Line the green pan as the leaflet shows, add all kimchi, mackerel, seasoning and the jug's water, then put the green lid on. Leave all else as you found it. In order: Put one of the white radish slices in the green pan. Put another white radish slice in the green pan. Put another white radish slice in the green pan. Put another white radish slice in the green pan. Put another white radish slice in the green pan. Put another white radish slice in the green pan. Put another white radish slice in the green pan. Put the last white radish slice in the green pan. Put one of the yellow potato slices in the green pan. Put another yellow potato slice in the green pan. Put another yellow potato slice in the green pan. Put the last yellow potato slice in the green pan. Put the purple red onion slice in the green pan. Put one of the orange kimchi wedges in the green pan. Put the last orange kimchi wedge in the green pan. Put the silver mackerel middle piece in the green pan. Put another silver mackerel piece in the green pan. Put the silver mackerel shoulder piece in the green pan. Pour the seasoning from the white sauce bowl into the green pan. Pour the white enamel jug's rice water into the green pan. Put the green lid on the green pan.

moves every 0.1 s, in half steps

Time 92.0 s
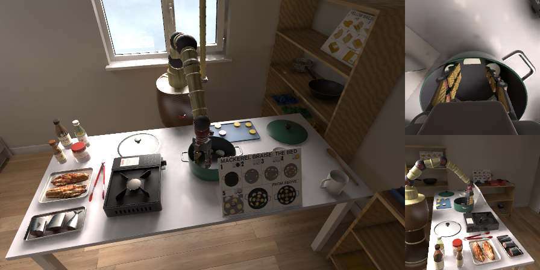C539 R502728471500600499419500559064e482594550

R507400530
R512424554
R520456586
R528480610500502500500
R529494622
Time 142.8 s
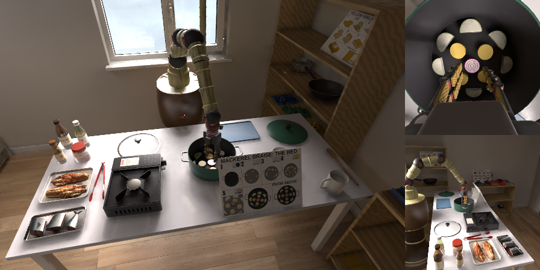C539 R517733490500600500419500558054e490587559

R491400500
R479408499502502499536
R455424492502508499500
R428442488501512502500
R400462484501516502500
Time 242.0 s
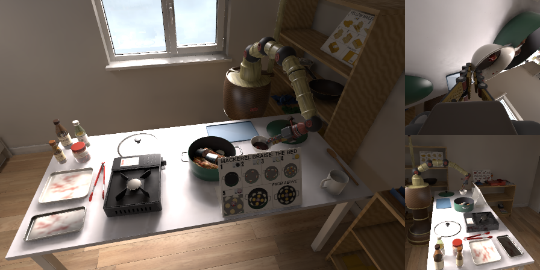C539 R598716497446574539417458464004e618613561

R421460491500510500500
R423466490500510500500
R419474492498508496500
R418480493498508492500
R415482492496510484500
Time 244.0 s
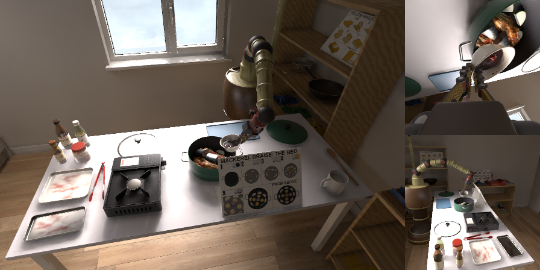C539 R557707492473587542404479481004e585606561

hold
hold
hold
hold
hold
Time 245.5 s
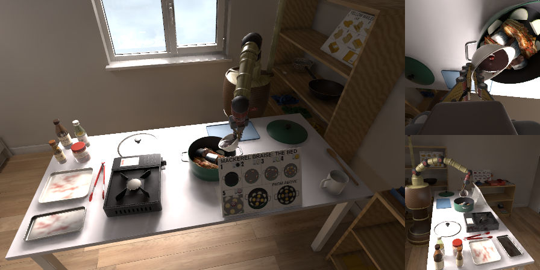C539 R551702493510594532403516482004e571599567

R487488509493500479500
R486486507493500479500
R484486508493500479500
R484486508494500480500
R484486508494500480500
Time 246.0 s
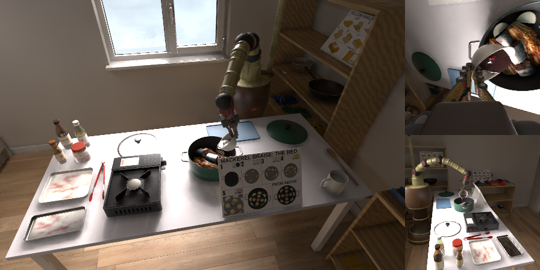C539 R547700494529592526408534481004e562599570

R484486508492500480500
R484486508492502480500
R486486507495502482500
R488488506496500484500
R489490506495500487500
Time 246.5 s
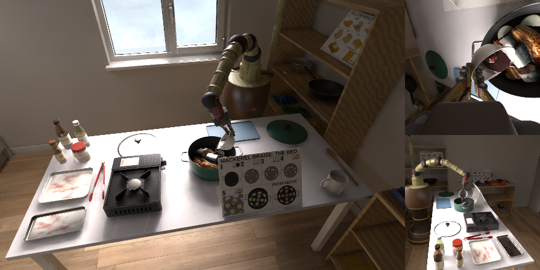C539 R543698496544587522415548479004e554601572

R492490506494500489500
R493492508497500490500
R493492508497500490500
R492492506497500490500
R491490505497500490500
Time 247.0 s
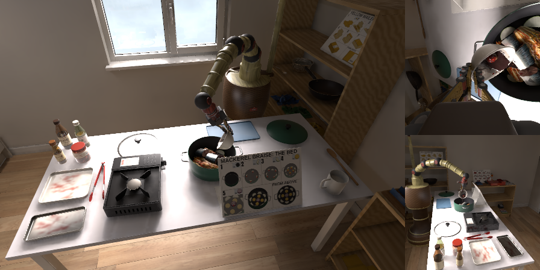C539 R540696497553583519420556477004e549603573

R491492505495500491500
R492494506497500490500
R493494508497500490500
R492494506495500491500
R496492505496500493500
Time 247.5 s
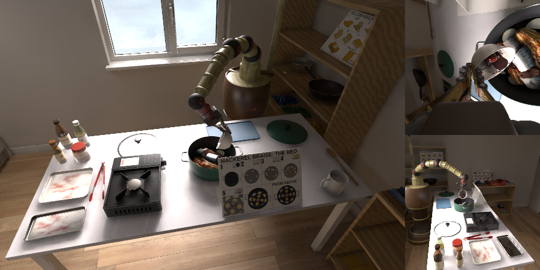C539 R537696497560578516426562475004e545606574

R500492504
R502494504499500498500
hold
hold
hold
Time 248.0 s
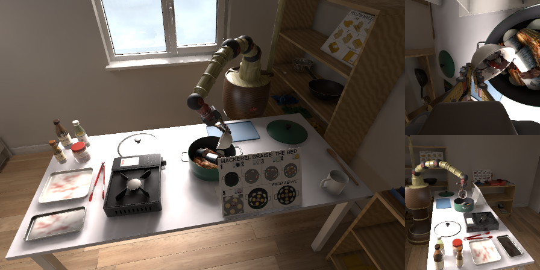C539 R537696497561577516427563475004e544607574

hold
hold
hold
hold
hold
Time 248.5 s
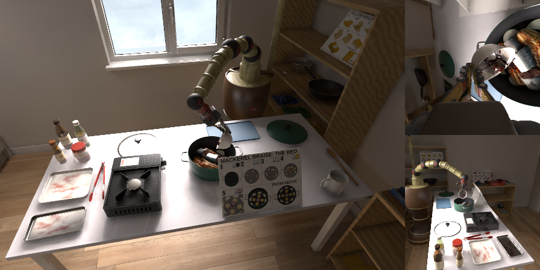C539 R537696497561577516427563475004e544607574

hold
hold
hold
hold
hold
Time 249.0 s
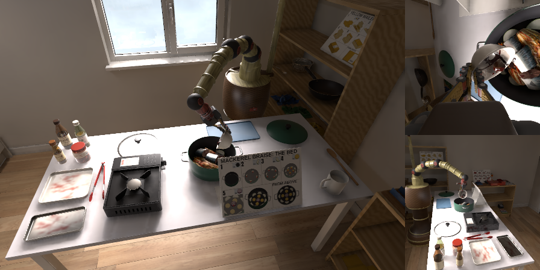C539 R537696497561577516427563475004e544607574

hold
hold
hold
hold
hold
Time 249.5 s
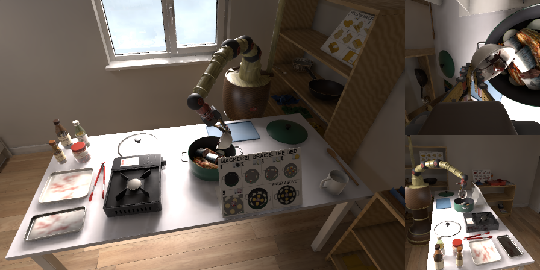C539 R537696497561577516427563475004e544607574

hold
hold
R505496504
R506496503
hold
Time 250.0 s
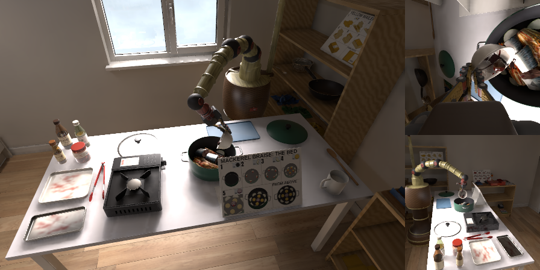C539 R538696498561577516427563475004e544607574

hold
hold
hold
hold
hold
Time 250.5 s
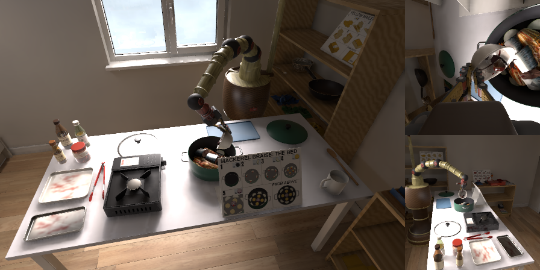C539 R538696497561577516427563475004e544607574

hold
hold
hold
R505496502500500504500
R510498502503500510500
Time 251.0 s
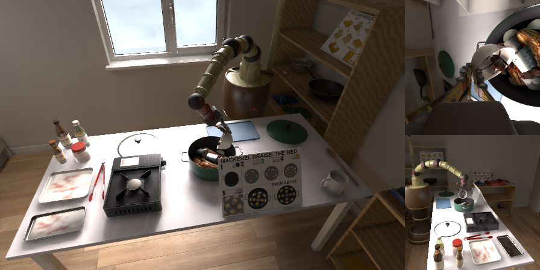C539 R538696497560578516425562476004e545606574

R520500499504500521500
R527502495507500530500
R533506494510500537500
R536510491511500539500
R534512491510498542500
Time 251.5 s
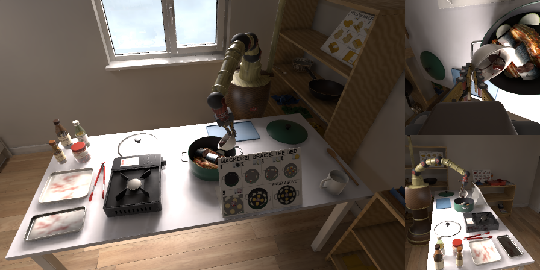C539 R546699495534591524410539480004e557599571

R532512492510498542500
R531510495512500541500
R529508494512500541500
R527510495510500542500
R525512496510500542500
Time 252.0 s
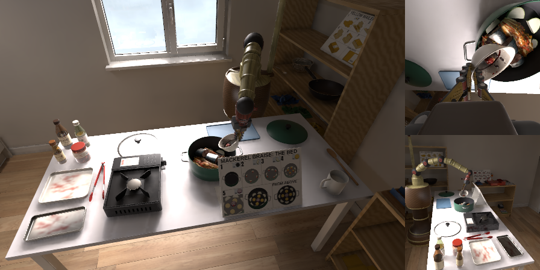C539 R553703493497594535402504483004e573599566

R523514497512500541500
R521514498511500539500
R530514500510498537500
R543512505509496536500
R564510510508492532500
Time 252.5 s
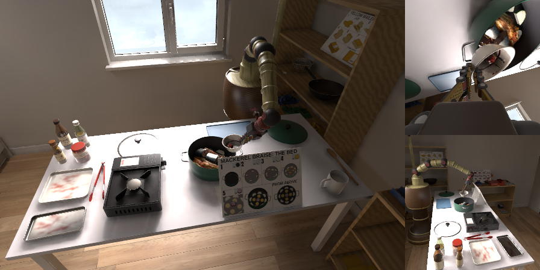C539 R562708492465583543406472479004e588608560

R583506513507490526500
R597504517505490522500
R600504516504490516500
R599508516503488510500
R596516516503488505500
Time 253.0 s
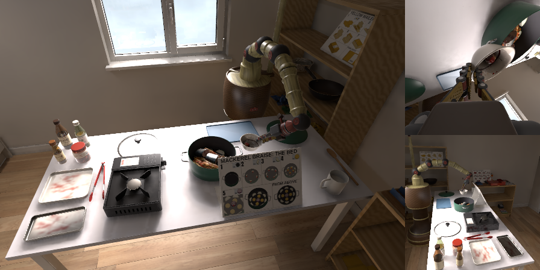C539 R588711495448575542415458468004e608611560

R591526516501490502500
R589534515500490500500
R587538516500488500500
R589540515500488500500
R588542513497490499500
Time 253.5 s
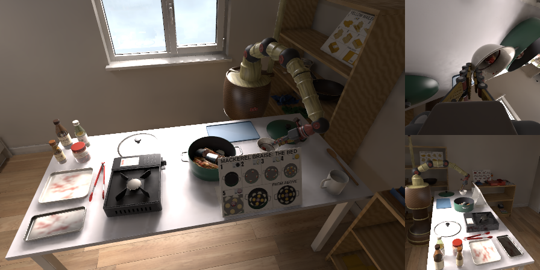C539 R613722499443574536419458459004e624616561

R584542515497490499500
R580538515499488498500
R574536513500490500500
R564530510500492500500
R552528509500492500500
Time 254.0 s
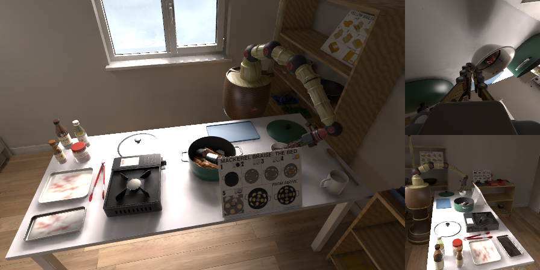C539 R634733502440574531423458452004e637626563

R536524508
R522524507499498498500
R509522504499498498500
R502520504
R499516503
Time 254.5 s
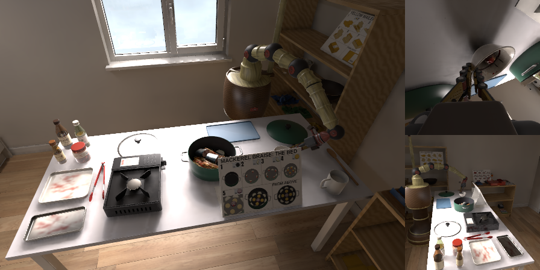C539 R638740503440574529424458450004e641632564

R498510501498500501524
hold
hold
R497496504500500500500
hold
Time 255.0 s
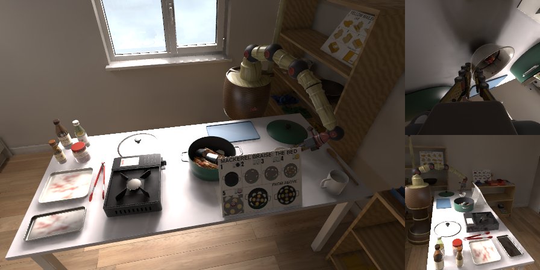C539 R638741502440574529424458450009e642634564

hold
hold
hold
hold
hold
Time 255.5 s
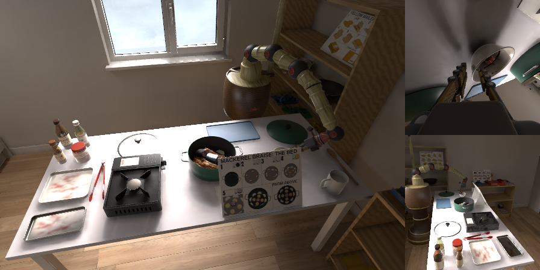C539 R638742502440574529424458450030e642634564

hold
hold
R494496501
hold
hold
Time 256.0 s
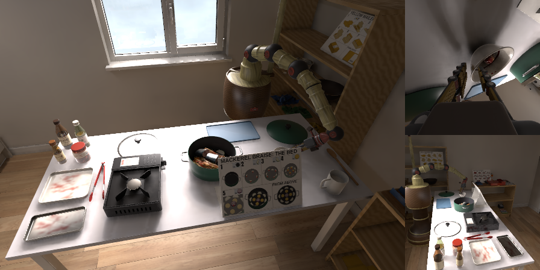C539 R638742502440574529424458450030e641634564

hold
hold
hold
hold
hold
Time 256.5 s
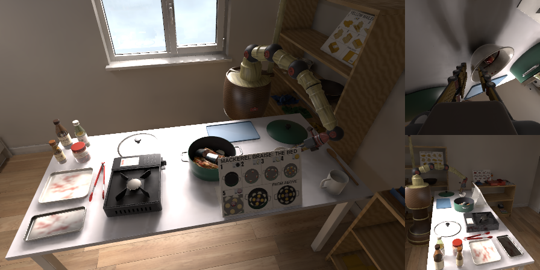C539 R638742502440574529424458450030e641634564

hold
hold
hold
hold
hold
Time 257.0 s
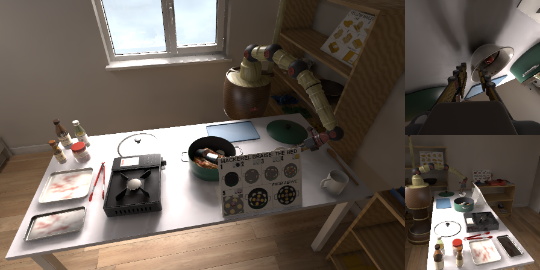C539 R638742502440574529424458450030e641634564

hold
hold
hold
hold
hold
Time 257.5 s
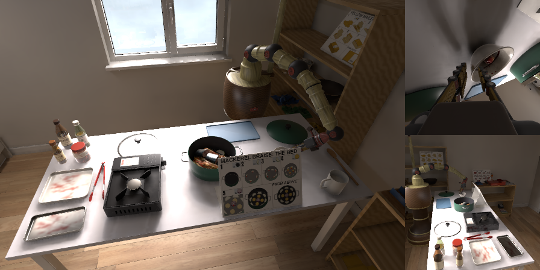C539 R638742502440574529424458450030e641634564

hold
hold
hold
hold
hold
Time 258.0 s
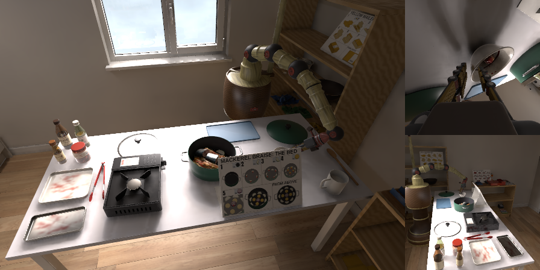C539 R638742502440574529424458450030e641634564

hold
hold
hold
hold
hold
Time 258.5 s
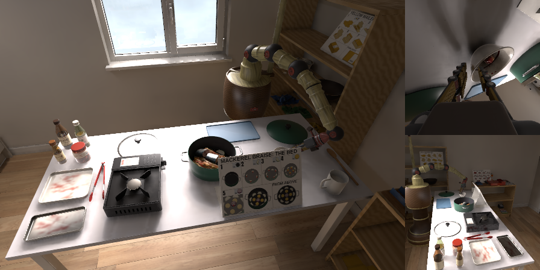C539 R638742502440574529424458450030e641634564

hold
hold
hold
hold
hold
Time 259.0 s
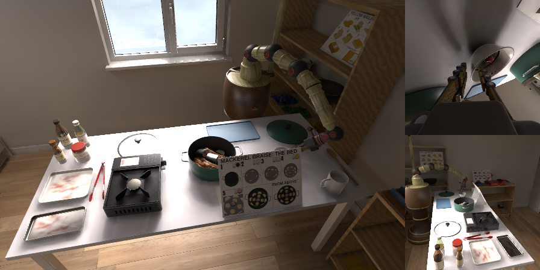C539 R638742502440574529424458450030e641634564

hold
hold
hold
hold
hold
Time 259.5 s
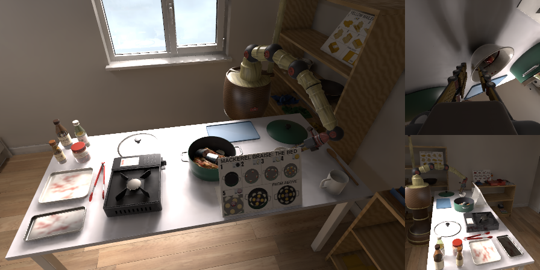C539 R638742502440574529424458450030e641634564

hold
hold
hold
hold
hold
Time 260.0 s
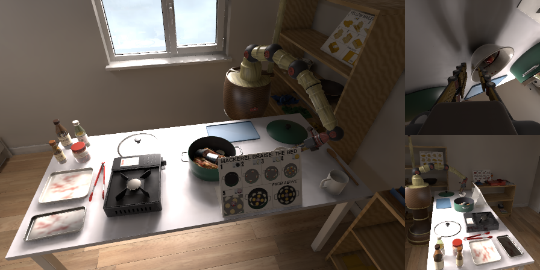C539 R638742502440574529424458450030e641634564

hold
hold
hold
hold
hold
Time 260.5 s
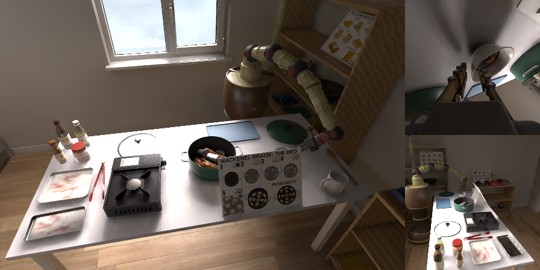C539 R638742502440574529424458450030e641634564

hold
hold
hold
hold
hold
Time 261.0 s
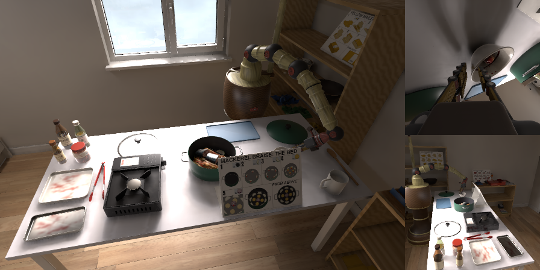C539 R638742502440574529424458450030e641634564

hold
hold
hold
hold
hold
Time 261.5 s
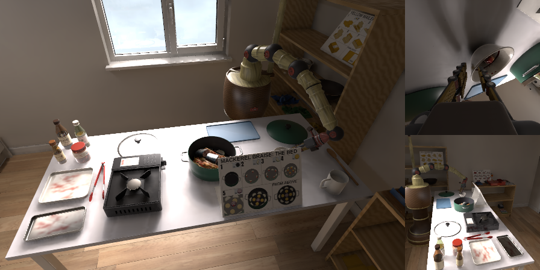C539 R638742502440574529424458450030e641634564

hold
hold
hold
hold
hold
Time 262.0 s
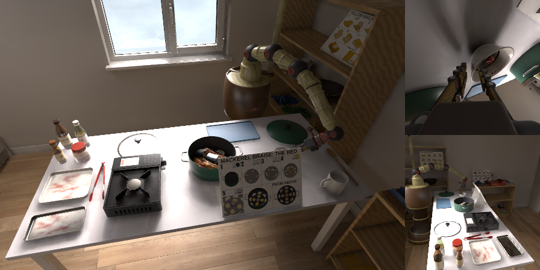C539 R638742502440574529424458450030e641634564

hold
hold
hold
hold
hold
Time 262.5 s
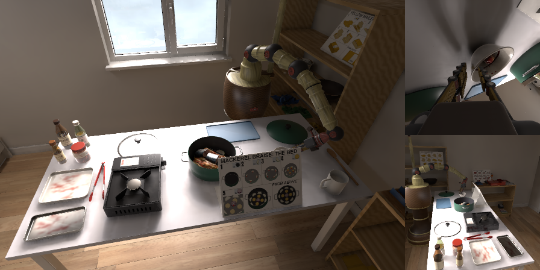C539 R638742502440574529424458450030e641634564

hold
hold
hold
hold
hold
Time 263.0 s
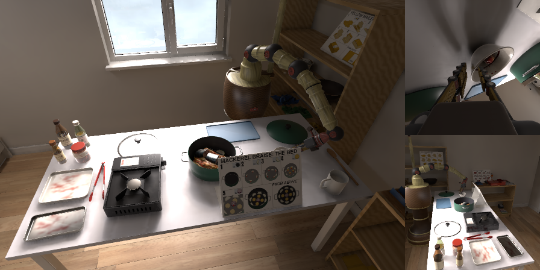C539 R638742502440574529424458450030e641634564

hold
hold
hold
hold
hold
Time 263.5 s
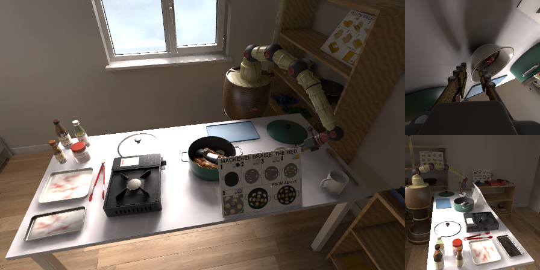C539 R638742502440574529424458450030e641634564

hold
hold
hold
hold
hold
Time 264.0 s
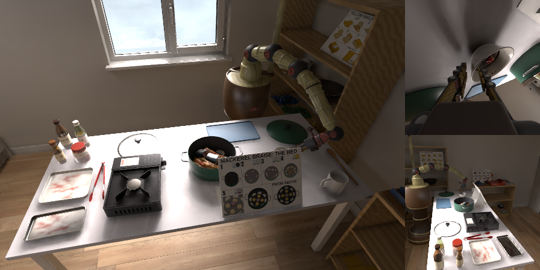C539 R638742502440574529424458450030e641634564

hold
hold
hold
hold
hold
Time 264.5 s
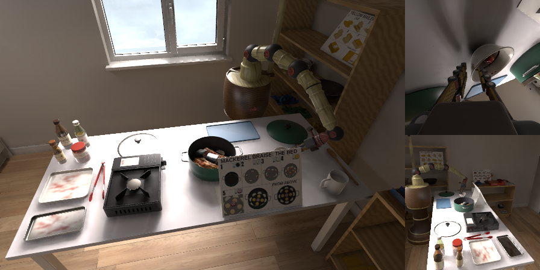C539 R638742502440574529424458450030e641634564

hold
hold
hold
hold
hold
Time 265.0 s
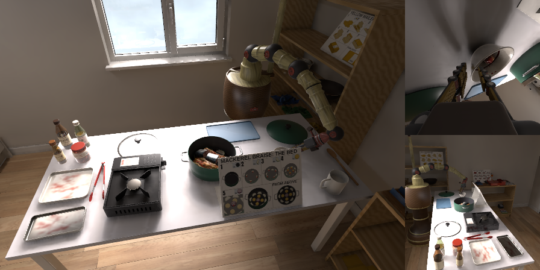C539 R638742502440574529424458450030e641634564

hold
hold
hold
hold
hold
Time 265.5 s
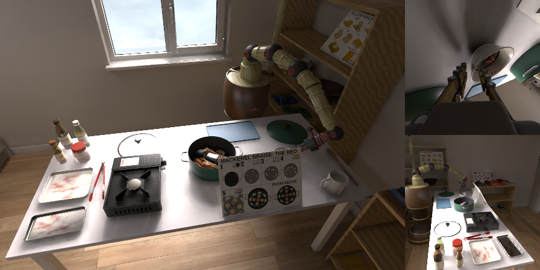C539 R638742502440574529424458450030e641634564

hold
hold
hold
hold
hold
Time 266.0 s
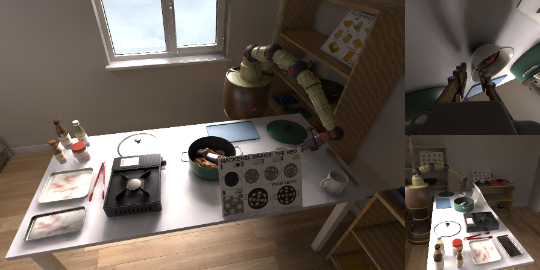C539 R638742502440574529424458450030e641634564

hold
R501488502
R505478502
R514462502
R521448501
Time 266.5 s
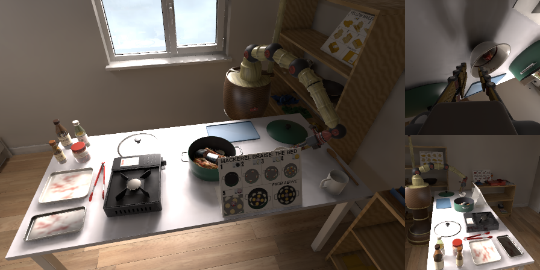C539 R640738502439574529424458450030e642632564

R523434497500496500500
R522432495502490499540
R523444488506478499540
R528458476510464497540
R534476466512450498540
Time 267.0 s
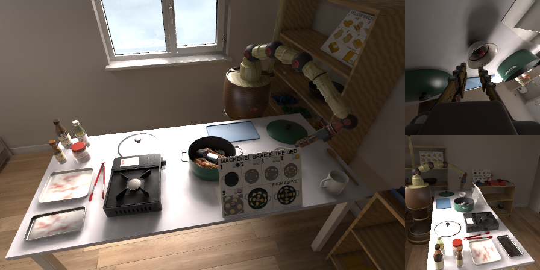C539 R648723497436574520436462433030e646625567

R542486460513442500540
R544494459514438502540
R544494459514438502540
R544490459515438503540
R544492459513438504540
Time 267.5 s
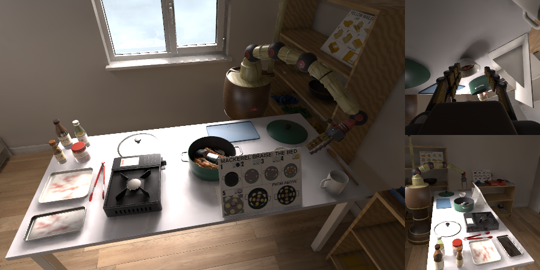C539 R661721486431572492484474405067e655626571

R546494458513436507540
R546494458511436508540
R546492458511438508540
R544492459510438511540
R545496461508438512538
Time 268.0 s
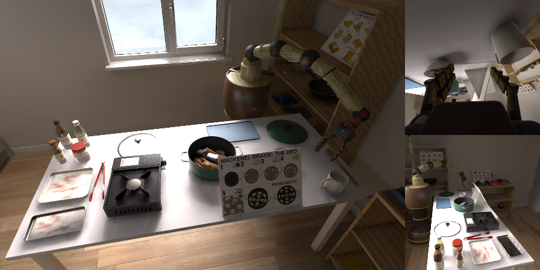C539 R674720474439569461541486410096e660623575

R543502462506440511500
R543506462504440512500
R543510462504440512500
R542510465502442512500
R538510469499448512500
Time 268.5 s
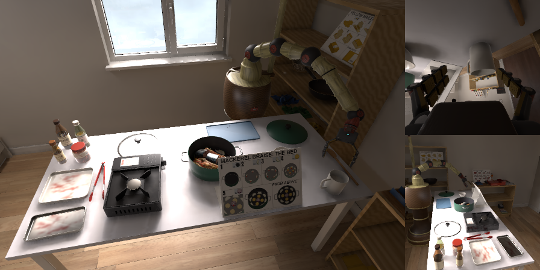C539 R686723463458564436583497444121e660620578

R529508478499460507500
R516504487500474504500
R506498495
R500496500499496498500
hold
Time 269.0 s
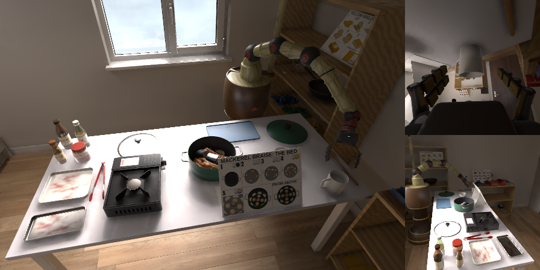C539 R690725460467563430591500458121e659620578

hold
R496498502500500500500
hold
hold
hold
